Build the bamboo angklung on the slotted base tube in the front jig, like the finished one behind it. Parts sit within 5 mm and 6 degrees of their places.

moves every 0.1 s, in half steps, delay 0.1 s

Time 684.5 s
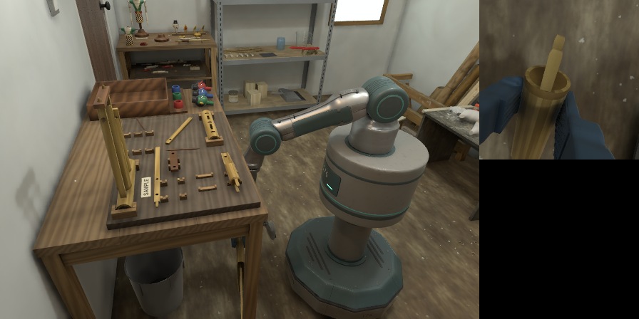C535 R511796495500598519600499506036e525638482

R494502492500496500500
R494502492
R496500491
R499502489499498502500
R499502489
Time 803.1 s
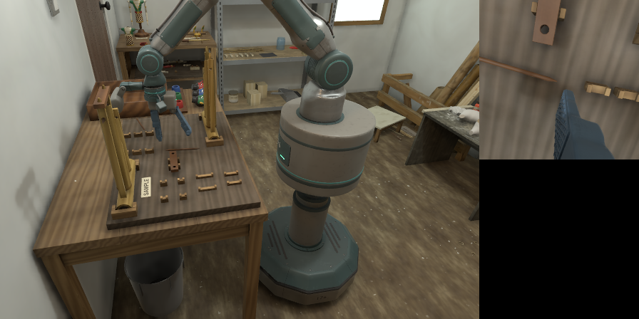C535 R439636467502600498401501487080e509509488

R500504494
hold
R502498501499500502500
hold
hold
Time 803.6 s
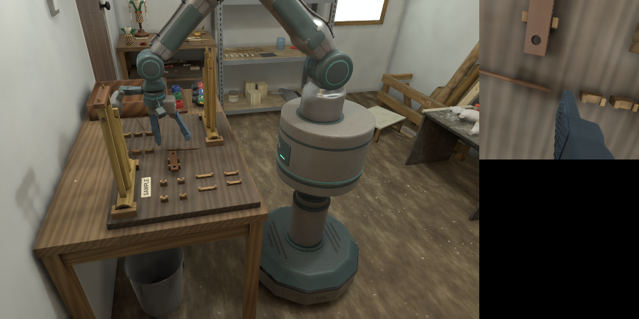C535 R439637465500600500401500488080e508510485

hold
hold
R501498502
R501498504
hold
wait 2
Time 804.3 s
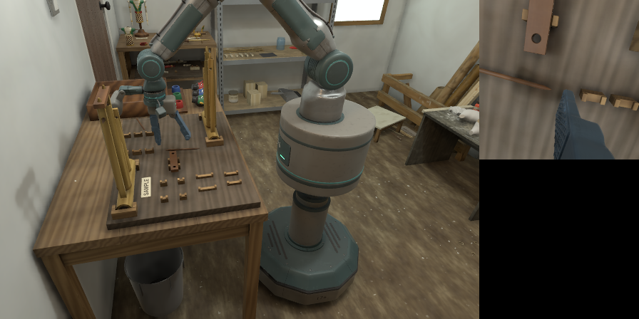C535 R439637466500600500401500488080e508510485

R504504501
R504510501
R506520502501500498500
R506526502
R504526501
R504522501
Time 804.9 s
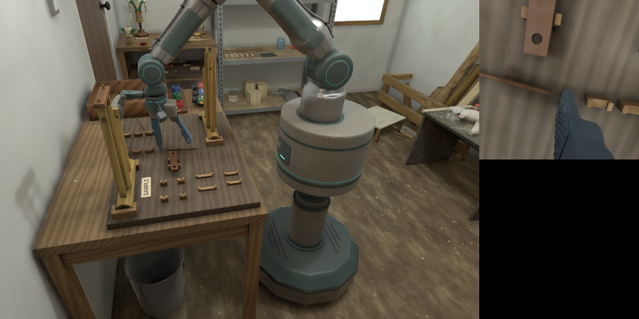C535 R439641466501600500401501488080e507512485

R502514501
R502508501
hold
R502500501
hold
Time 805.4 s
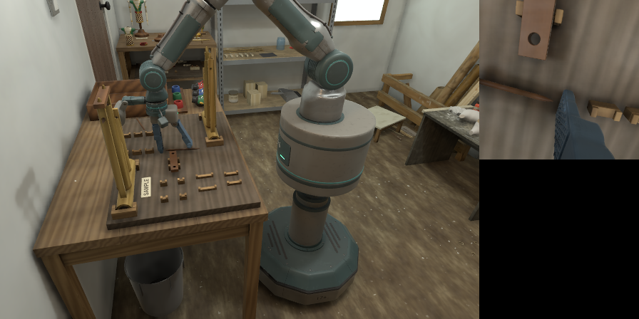C535 R439645466501600500401501488080e505514484

hold
R502498501
hold
R506496502
R512494503
R520494504
R526496503
R524498503
R518496503
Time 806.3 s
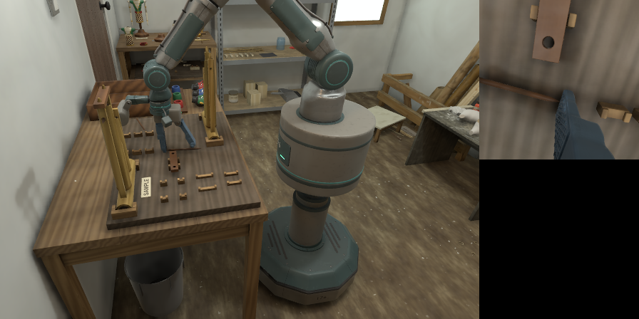C535 R444645467500600500401500488080e507511485

R508492502
R502484501
R502470501499496504500
R506458500500488508472
R520452495499476518500
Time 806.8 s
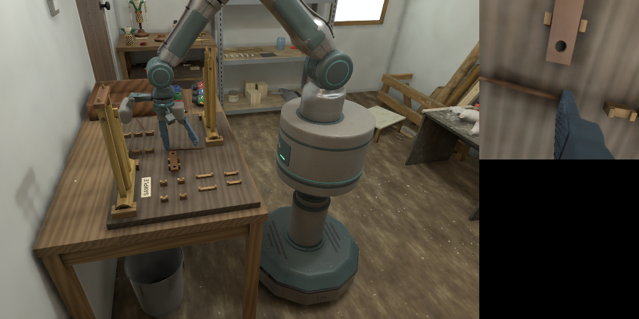C535 R445642467500600500401500487080e510509485

R534456491499464525500
R546468484501454525500
R547480480503446520500
R534494483505442510500
R520504489507442498500
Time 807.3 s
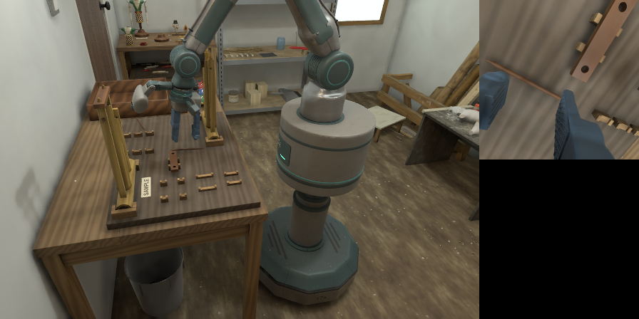C535 R453633464481598497413482454052e525498486

R506514500506448487500
R500516506503456482500
R498514508498470485500
R499510504497482489500
R501504502497492495500
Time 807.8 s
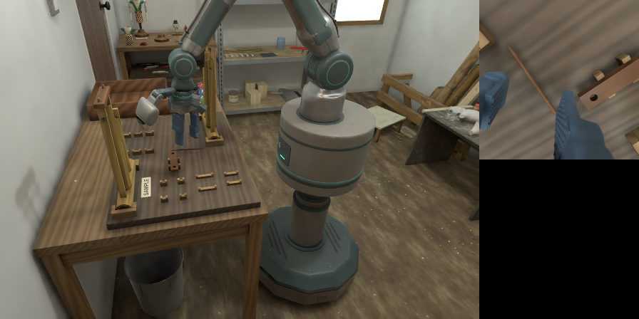C535 R455636463492599493439490422052e521500486

hold
R502496501500500500500
hold
hold
R502504501
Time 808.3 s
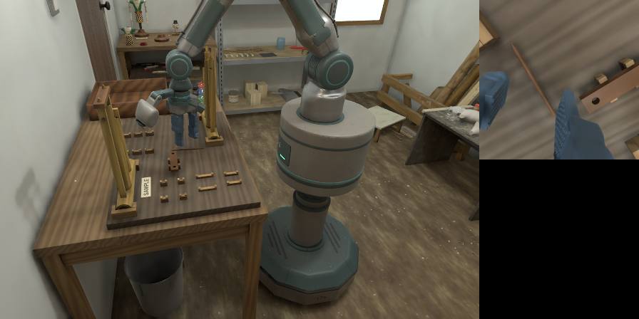C535 R455637463495600492441491420052e519501487

R502512501
R502522501
R502528499500498500500
R502528499
R502522499
